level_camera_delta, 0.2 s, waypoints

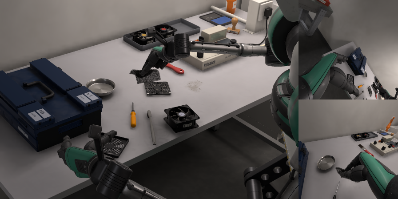R 17 829 1526, -54 84 3, 4 -1 100, 0, tips 15 40 125, 16 54 126, 6 45 63, -10 43 56, -22 41 51. L -115 714 967, 16 15 98, 95 -31 -11, 96, tips 15 12 123, 21 -106 124, 4 -106 125, -13 -107 122, -28 -104 102. Camera 965, 2 53 85, 100 -4 0

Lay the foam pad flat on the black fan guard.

R524519551501522499501t501512496i502488496m500500500r500500500l501500501 L500500500
